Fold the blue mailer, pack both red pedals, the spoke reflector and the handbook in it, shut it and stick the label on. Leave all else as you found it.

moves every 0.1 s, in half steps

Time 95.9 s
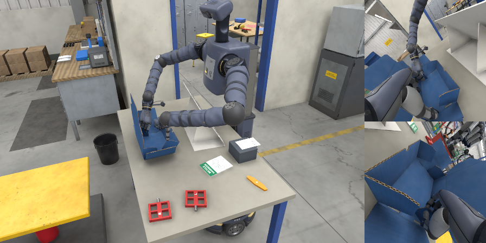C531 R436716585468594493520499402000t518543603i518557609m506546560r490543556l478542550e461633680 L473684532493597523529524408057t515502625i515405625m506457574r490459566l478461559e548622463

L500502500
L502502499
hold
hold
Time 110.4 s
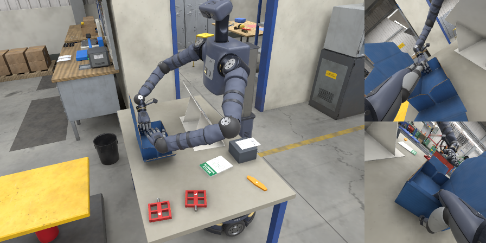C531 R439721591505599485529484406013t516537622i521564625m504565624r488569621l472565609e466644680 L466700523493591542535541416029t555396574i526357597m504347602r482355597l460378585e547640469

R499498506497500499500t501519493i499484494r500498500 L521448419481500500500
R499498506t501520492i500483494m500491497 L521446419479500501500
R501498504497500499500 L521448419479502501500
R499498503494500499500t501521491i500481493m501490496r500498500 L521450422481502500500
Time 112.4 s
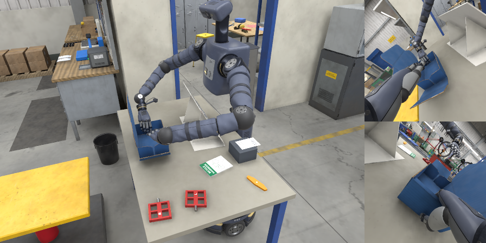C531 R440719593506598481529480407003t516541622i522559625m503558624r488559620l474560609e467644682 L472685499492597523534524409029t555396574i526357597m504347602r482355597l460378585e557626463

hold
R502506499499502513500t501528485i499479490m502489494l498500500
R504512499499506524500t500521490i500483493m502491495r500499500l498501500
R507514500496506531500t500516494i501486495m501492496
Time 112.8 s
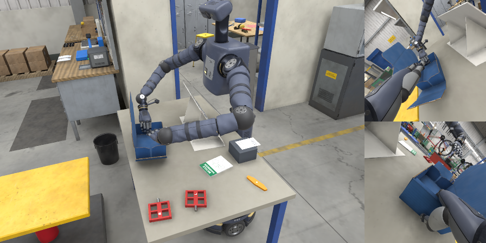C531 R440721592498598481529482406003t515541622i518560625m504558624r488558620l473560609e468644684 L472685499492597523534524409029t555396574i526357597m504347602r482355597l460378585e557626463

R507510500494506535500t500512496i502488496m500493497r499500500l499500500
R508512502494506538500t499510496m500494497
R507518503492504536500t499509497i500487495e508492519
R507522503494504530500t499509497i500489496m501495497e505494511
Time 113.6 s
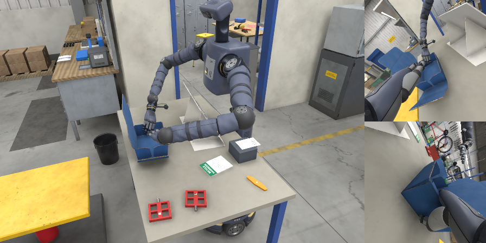C531 R440721591464590474528484405005t516538623i521557625m504558624r487559621l472560609e470641690 L473685499491597523533524409029t555396574i526357597m504347602r482355597l460378585e557626463

R505540511t500514495i499494498
hold
hold
hold
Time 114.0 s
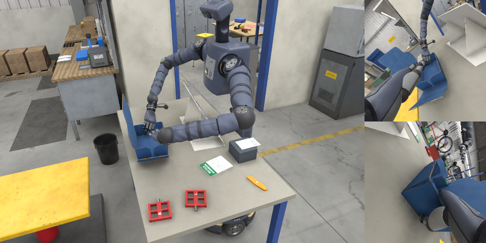C531 R440721591464590474528484405005t516538623i520558625m504558624r487559621l472560609e470641690 L473685499491597523533524409029t555396574i526357597m504347602r482355597l460378585e557626463

hold
R505540508
Re521532503
Re533546507
Re536550508
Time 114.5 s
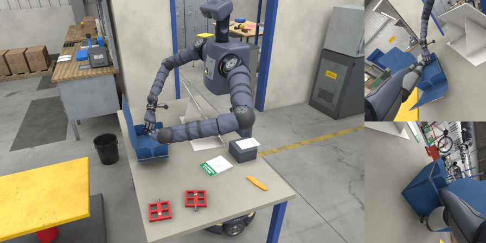C531 R440721591464590475528484405005t516538623i520558625m504558624r487559621l472560609e472644691 L473684499491597523533524409029t555396574i526357597m504347602r482355597l460378585e557626463

Re537548505
Re537546505
hold
hold
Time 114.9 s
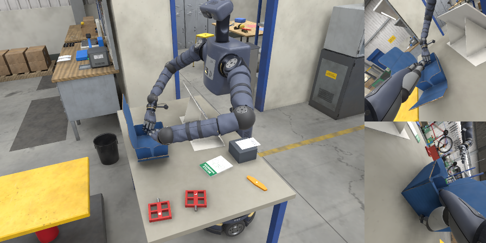C531 R440721591464590474528484405005t516538623i520558625m504558624r487559621l472560609e477650692 L473685499491597523533524409029t555396574i526357597m504347602r482355597l460378585e557626463

hold
R505542508500498512500
R505544508500498514500
R507546510499498517500
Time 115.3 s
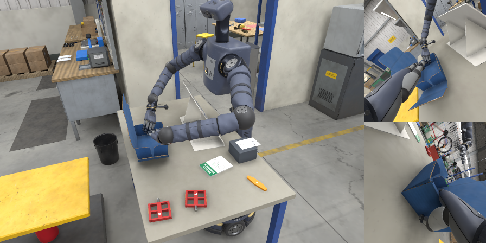C531 R440721591463589474528484405005t517538623i520558625m504558624r487559621l472560609e477650692 L473684499491597523533524409029t555396574i526357597m504347602r482355597l460378585e557626463

R507548510
R508550509
R508550509502498513500
hold
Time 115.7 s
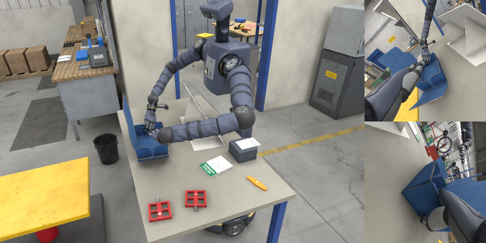C531 R440721591462589473528483405005t517538623i520558625m504558624r487559621l472560609e477650693 L473684499491597523533524409029t555396574i526357597m504347602r482355597l460378585e557626463

hold
Lt501500500
Lt514509503i500502501m500501501
Lt529537517i498506505m500505503r501502502
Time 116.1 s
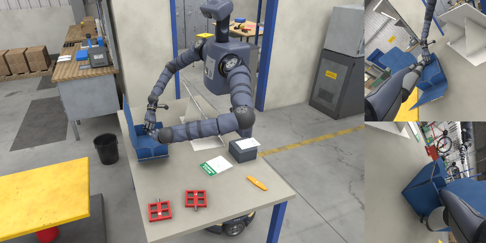C531 R440721591462589473528483405005t517538623i520558625m504558624r487559621l472560609e477650693 L473684499491597523533524409031t558398575i526357598m504347602r482355597l460378585e557626463

Lt522570533i496510508m500511505r503507505l503499499
Lt489596537i495511507m500516504r504508505l506498499
Lt443601520i497507505m500514502r504508503l508498498
Lt439573501
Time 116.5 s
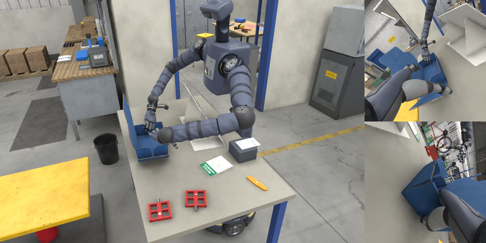C531 R440721591462589473528483405005t517538623i520558625m504558624r487559621l472560609e477650693 L473684499491597523533524409096t561496617i521369606m504364608r486364603l466375584e557626463

Lt457540490m500505500r501504501l503500500
Lt481516491r501504501
Lt496506495r500503501
L496506493t497497501i500506505m500506504r500506505l502504505
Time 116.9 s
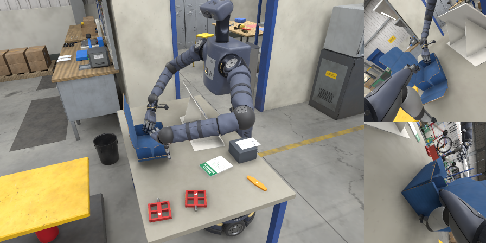C531 R440721591462589473528483405005t517538623i520558625m504558624r487559621l472560609e477650693 L473684499491597523533524409096t517536608i521370607m504369608r488369604l469377585e557626463

L492528462506496501500t498488508i500514510m500513510r500512510l503511511
L487552429511494502500i500514511m500513510r500512510l502511511e483518506
L486564413512496504500t499491507i500513509m500512509r500513509l501512509e470530512
L486562416512498504500t500494504i500512508m500512508r500513508l500511508e460540519
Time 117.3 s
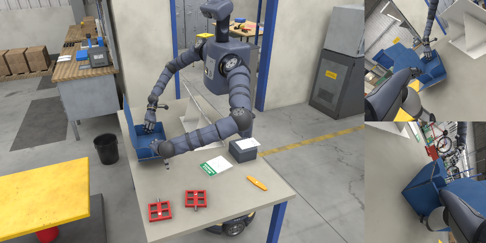C531 R440721591462589473528483405005t517538623i520558625m504558624r487559621l472560609e477650692 L471693487488595529535531412096t515525616i521384619m504383619r487382615l472389598e554630464

L488566431512496504500i500513506m500512506r500513506l500509506e453544523
L489570450509496503500t500496502i500514505m499513504r500512504l500509505
L490576478507500503500t500495502i500514502m499512501r500511501l501508504
L486576504504502502500t500492504i500508499m500511500r500513500
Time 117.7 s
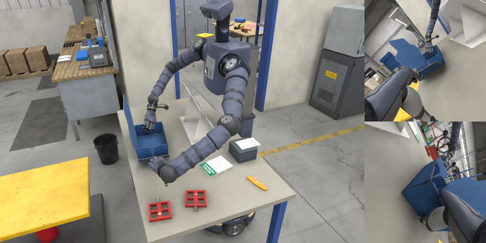C531 R440721591462589473528483405005t517538623i520558625m504558624r487559621l472560609e477650692 L470707476485592536536539415096t515519619i521403627m504399625r488398622l472402605e543640470

L475550531502508499500t500492504i500506498m500512500r500512500l500501501
L466512551500516500500t500490504i500509499m500513500r500512500l500503501
L463476560497518499500t500490502i500506500m500505500r500506500l500508503
L466454565496518498500t500491501i500505500m500505500r500505500
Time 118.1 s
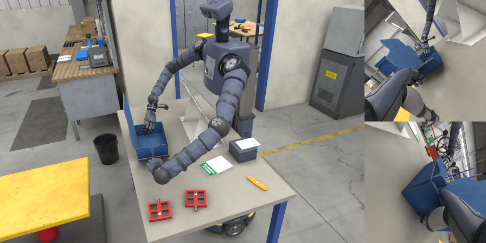C531 R440721591462589473528483405005t517538623i520558625m504558624r487559621l472560609e477650692 L465712484487591539529541413082t515509624i521412625m504412625r488412621l473406607e536644475

L472446566493514497500t500490500r500502500l500504501e504470481
L475446571493510497500t500487500e509468480
L476454577494504499500t500495501i500503500m500502500l499499499e507478486
L476464585496502498500t500481500i500511500m500506499l499497499e503486493
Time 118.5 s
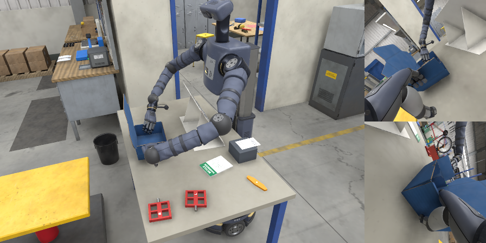C531 R440721591462589473528483405005t517538623i520558625m504558624r487559621l472560609e477650693 L459699501492594534521535409064t515495625i521416625m504415625r488415621l474416611e537638471

L478480586496500498500t502466495i500519498m500510498e494494499
L476492585497500499500t502461492i500519497m500510498e489502505
L479502581t499511500i500490501m500494501e485508510
L480508575500500500500e480510513
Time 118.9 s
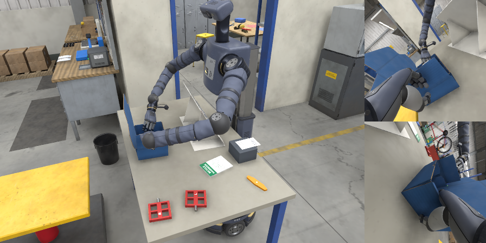C531 R440721591462589473528483405005t517538623i520558625m504558624r487559621l472560609e477650693 L456697519493594532521533408021t516464621i521432624m504424624r488415621l473416611e535638472

L481514570
L483520561m500495501
L487528546i500494500
L488534529i500493499
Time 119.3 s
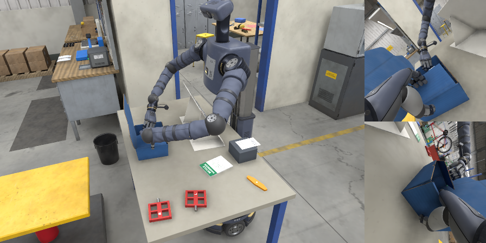C531 R440721591462589474528484405005t517538623i520558625m504558624r487559621l472560609e477650692 L453700532493594532521533408059t515490624i521418626m504415625r488415621l473416611e531641476

L489536519
L491536515i500499500m500499500
L493534512i500501500
L494532509
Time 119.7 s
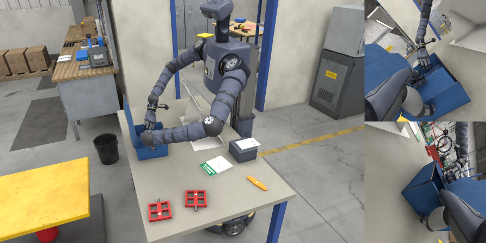C531 R440721591462589474527484405005t517538623i520558625m504558624r487559621l472561609e477650692 L452706535493594532521533408061t515491624i521414625m504415625r488415621l473416611e529645479

L494534506502500499500i500501500
L495534503t501499500
L497522502t501498500m500501500
L497510502500500500500t501497500i500502500r500502500
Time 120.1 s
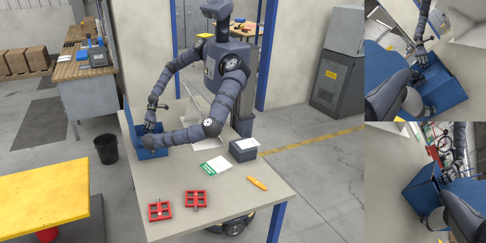C531 R440721591462589474527484405005t517538623i520558625m504558624r487559621l472561609e477650692 L452712536493594533521534408064t515493624i521415625m504414625r488415621l473416611e528648481

L496506501t501491500i500505500m500502500r500505500l499502499
hold
Lm500502500r500504500
Lt500492500l500500499
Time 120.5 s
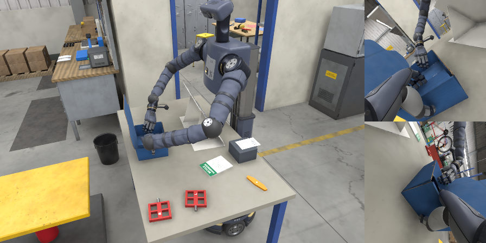C531 R440721591462589474527484405005t517538623i520558625m504558624r487559621l472561609e477650692 L452712536492594533521534408061t515492624i521417625m504415625r488420621l472419610e528648481

Lr500501500
hold
L496510501499500498500e497496499
L497518495496500498500e496496501
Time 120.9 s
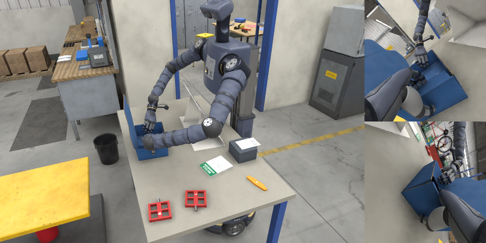C531 R440721591462589474527484405005t517538623i520558625m504558624r487559621l472561609e477650692 L452712536493594532521533408059t514491624i521417625m504416625r488420621l473419609e528648481

L497522495494500499500
L496522498493500497500t501493500i500505500m500503500r500501500l500502500
L496522498491500497500i500505500r500502500l500503500
L496520498491500497500t500494500i500505500m500503500l500503500
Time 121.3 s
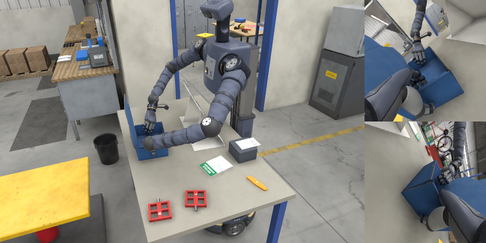C531 R440721591462589474527484405005t517538623i520558625m504558624r487559621l472561609e477650692 L453716534494596527521528406052t515486624i521420625m504418625r488421621l473420609e527647481

L496518498491500497500i500505500m500503500r500502500l500503500
L495516496491500497500t500495500m500503500r500502500l500503500
L495514496491500497500t500494499i500505500m500503500r500501500l500503500
L496514498491500497500t500492499i500506500m500504500r500501500l500503500
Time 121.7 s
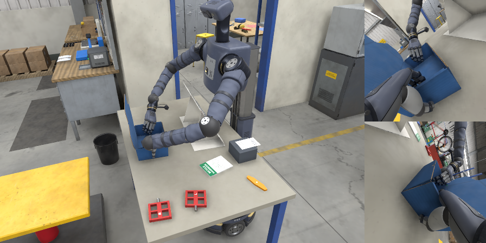C531 R440721591462589474527484405005t517538623i520558625m504558624r487559621l472561609e477650692 L453718534495597522522522405046t515483624i521423625m504421625r488422621l473424609e526647482

L496512498492500498500t500492499i500507500m500504500r500501500l500503500
L495510496494500499500t501491499i500507499m500504499l500503500
L497508495494500499500t501490498i500507498m500504499r500501500l500503500
L496508498t501489498i500508498m500504499r500502500l500503500
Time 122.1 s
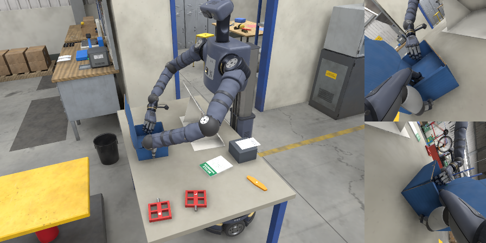C531 R440721591462589474527484405005t517538623i520558625m504558624r487559621l472561609e477650692 L453720533496599516522517404034t515476623i521429625m504426625r488423622l472428609e526646482

L496506498497500499500t501490498i500507499m500504500
L496504498499500498500t501489498i500507499r500502500l500502500
L496504498t501488498i500508499m500503500r500502500l500502500
L496504498t501488498i500508499m500503500r500502500l500502500
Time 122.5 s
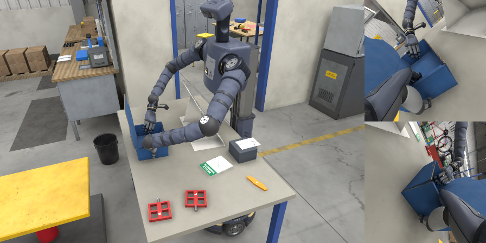C531 R440721591462589474527484405005t517538623i520558625m504558624r487559621l472561609e477650692 L453720532497599515522515404027t515472623i521432624m504430625r488425622l472430609e526646481

L495504496t501487497i500510498m500504499r500502500l500503500
L497504495t501485496i499512497m500505499r500502500
L497504495t501484496i499513497m500506499r500503500l500503500
L497504495t501483495i499514496m500506498
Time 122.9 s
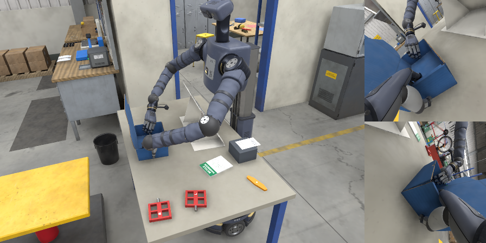C531 R440721591462589474527484405005t517538623i520558625m504558624r487559621l472561609e477650692 L453720531497599515522516404023t515470623i521432625m504431625r488429621l472433609e526646481

L496504493t501482495i500515496m500507498r500503499
L496504491t501481494i500516496m500508498r500503499l501503499
L496504491
L497504488500498500500t501480493i499518495m501509497
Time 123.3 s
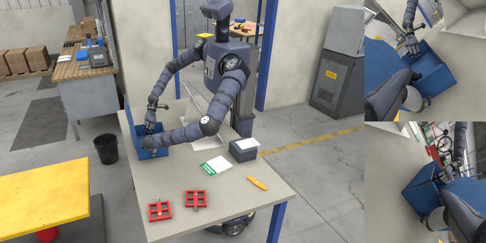C531 R440721591462589474527484405005t517538623i520558625m504558624r487559621l472561609e477650692 L453720531497599516522516404022t515469623i522433626m504432625r488431621l472433609e526646481

L497504488503498501500t501479492i499518494l501502500
L496504486t501478492i499519494m500510497r500502500
L496504486503498501500
L495502489503498501500t501479492i499519494m500509497r500503500
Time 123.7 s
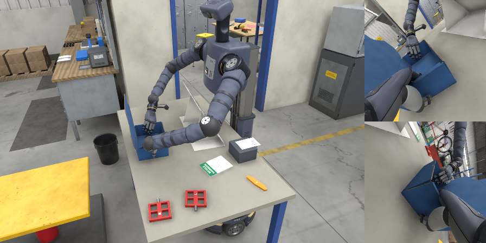C531 R440721591462589474528484405005t517538623i520558625m504559624r487559621l472561609e477650692 L454720530496598518522518404017t515466623i522435625m504434625r488432621l473433609e527646481

L496502491503500501500t501476491i498521493m501511497r500503500l500503499
L496502491503500501500t502476490m501511496r500503499
L495500492t502475489i499521492r500503499
L494500494502498499500t502475489i500520493m500509497r500503500l500502500
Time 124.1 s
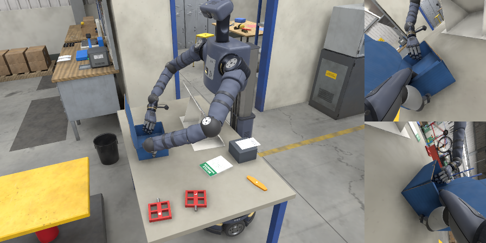C531 R440721591462589474528484405005t517539623i520558625m504559624r487559621l472561609e477650692 L454720529495598520521520404008t515462622i520440624m505439623r488436620l473435608e528647481

L494500494t502475489i500518493l500502500
Lt502474488i498518493m500507498
Lt503472486i498519492m500508497r500503499l500503500
Lt503471486m500508497
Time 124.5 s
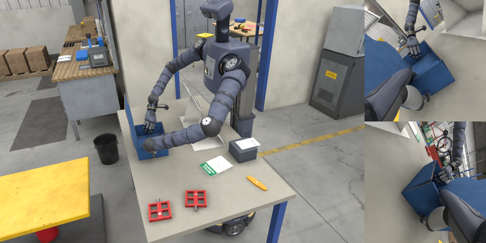C531 R440721591462589474528484405005t517539623i520558625m504559624r487559621l472561609e477650692 L454720529496598519521520404004t515461622i520443624m504442623r488438621l472436609e528647481

Lt503470485i500520491
Lt503469484i498521491m500509497r500502500l501503500
L492498495506498501500t504467483i500522490m500510496
L491498494508496502500t505466482i502523489m501511495r500502500l501503500
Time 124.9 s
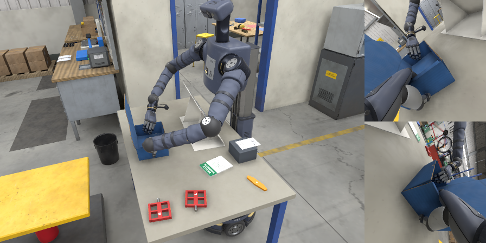C531 R440721591462589474528484405005t517539623i520558625m504559624r487559621l472561609e477650692 L454720529496598520521520404003t515461623i521443625m504442624r488440620l473438609e527647481

L494498494508496502500t504465481r500503500
Lt504463479i499523488m501511495l499503499
hold
Lr500504499l499503500
hold
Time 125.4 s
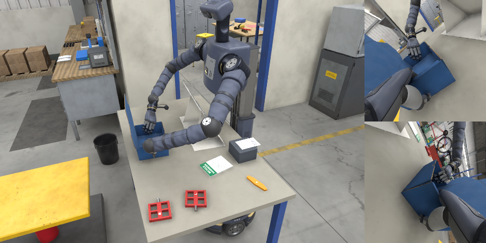C531 R440721591462589473528484405005t517539623i520558625m504559625r487559621l472561609e477650692 L454720529495598521520522405003t515462623i522444625m505443624r487442621l472438609e528647481

hold
L493506497494494509500t502469484i498519491m500509495l500504500e511492488
L494514499484492520500t501475488i498516493m500507496r501502499
L497514502485490529500t499479492i498514495m500506497
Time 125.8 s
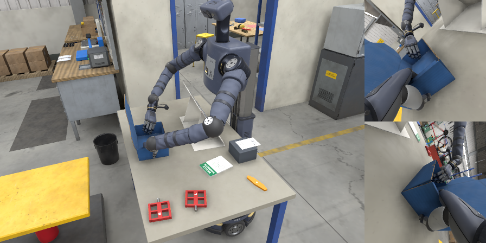C531 R440721591462589474528484405005t517538623i520558625m504559625r487559621l472561609e477650692 L454721529486598514521516404004t516462623i521444625m504443624r488441621l472439609e530646479

L498516501489490534500t498482493i498512495l501503499
L498520501488492536500t498485494m500506497r500502499l502504499
L497522499488492536500t499485495i499510496m500505498
L499524498491494530500t499486496i499509497l502503499
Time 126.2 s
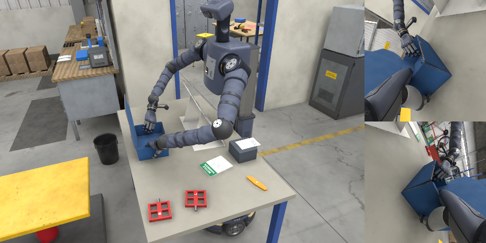C531 R440721591462589474528484405005t517539623i520558625m504559625r487559621l472561609e477650692 L454722530461592504522514403004t513463623i521445624m504443624r488441621l472440609e539646475

L498528497494496523500t500487496i499508497
L497530495497498514500i499507498m500503499r500501500
L496534493t504483494i499506498m500502500l500501500
L496536493
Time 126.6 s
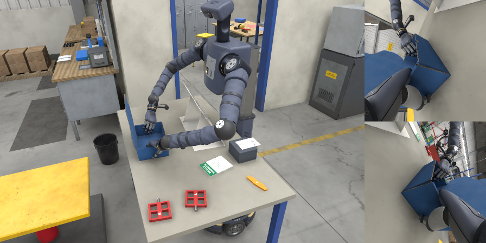C531 R440721591462589474527484405005t517539623i520558625m504559625r487560621l472561609e477650692 L454722530455589502523514404005t513464624i521446624m504443624r488441621l473440609e541647475

hold
hold
R505524511t500506498i500497499m500499500r500499500l500499500 L497520495499502506500t503484494e507506500
R505504511t501500500i500500501m500499500r500500501l500501500 L497506495m500502499
R501500509t500498500i500501500m500501500r500501500l500502500 L497504495
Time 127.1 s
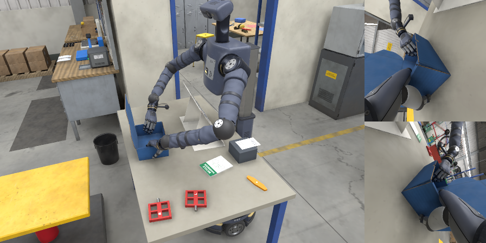C531 R441721591462589475528486405006t517538623i520560626m504560625r487560622l472561609e478650693 L454722530456590501523513403005t514463624i521445625m504443625r488441621l473439610e541646474

R500496507t499497500i500502499m500502499r500503499l500503500
R501482504499504503500t499496500i500503499m500504499r500504499l500504500
R500466500501508494500t499491501i500507500m500508500r500506500l500509500
R498456497502512489500t499482501i500517500m500517500r500513500l500511501
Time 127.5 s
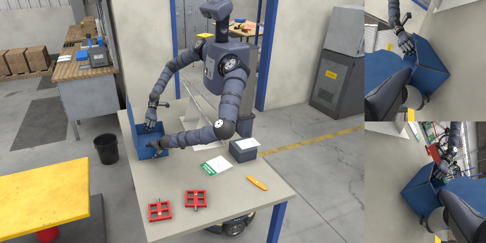C531 R441716592461589477526486404016t516533623i521564625m504565625r487565621l472567609e478649695 L454722530455589501522513403005t514463624i521444625m504442625r488441621l473439610e542646474

R498450494503512486500t499481501i500518500m500518500r500521499l500518500
R499440496506512480500i500511500m500511500r501514500l500511500
R497430499508514476500t499493500m500503500r501506500l500506499
R493420500511514473500r500499501
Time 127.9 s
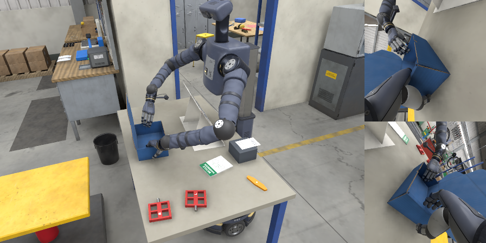C531 R441703592472594483514487402051t515515624i521581625m504581625r488583621l472582609e476645696 L454722529455589502522513403005t514463624i521444625m504442625r488441621l473440609e542646474

R493422500511514473500t500498500
R497450499507508481500r500499500
hold
hold
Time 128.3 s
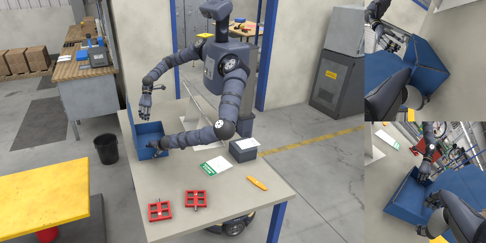C531 R441693592484598490507491401052t515513624i521580626m504580625r487581621l472583609e473641694 L454722529455589502522513403005t514463624i521444625m504442625r488441621l473440609e542646474

R499502498
R499502498 L499504498
L500504493
L501504483
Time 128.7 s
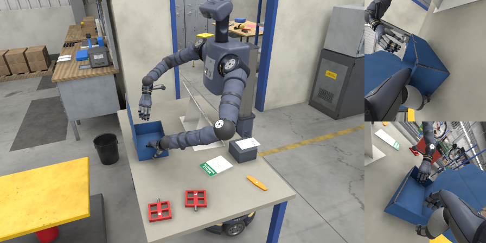C531 R441693592484598490507491401052t515513624i521580626m504580625r488581621l472583609e472641694 L454722529455589502522513403005t514463624i521444625m504442625r488441621l473440609e542646474

L504504469
L508506457t501486495l500501500
L512506442
L513506429
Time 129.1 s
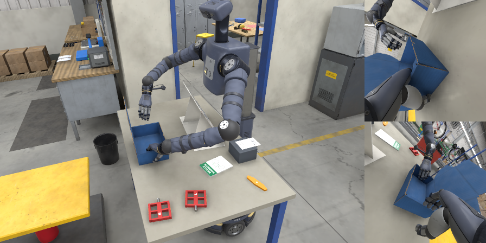C531 R441693592484598490507491401052t515513624i521580626m504580625r488581621l472583609e473641694 L455722519454589502523514404005t515463624i521444625m504443625r488442621l473441609e546646472

L516506418t500485495i500509497l500501500
L517506413499502503500e528494491
L518506407
L516506404
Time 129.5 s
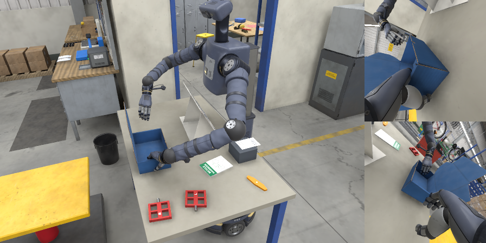C531 R441693592484598490507491401052t515513624i521580626m504580625r488581621l472583609e473641694 L458722503454589502522514403005t515463624i521444625m504443625r488442621l473442609e552645470

L517506405498502501500
L518506410
L516506415e501496497
L515506424
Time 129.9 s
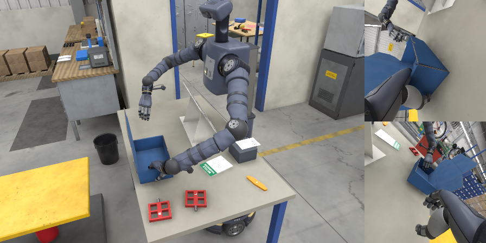C531 R441693592484598490507491401052t515513624i521580626m504580625r488581621l472583609e473641694 L462722483454589502521513403005t515463624i521444625m504443625r488442621l473442609e554644470

L512506435499502503500
L511506447t499485494i499509496l500501500
L508506461
L504506473
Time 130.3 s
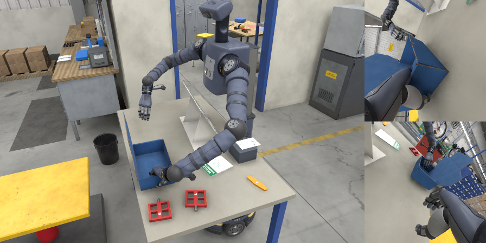C531 R441693592484598490507491401052t515513624i521580626m504580625r488581621l472583609e473641694 L464722473454589503521514403005t515463624i521443625m504443625r488442621l473442609e553644470

hold
hold
hold
L499502498t499493498i500505499m500501500
L499500498t500499500i500499500m500500501
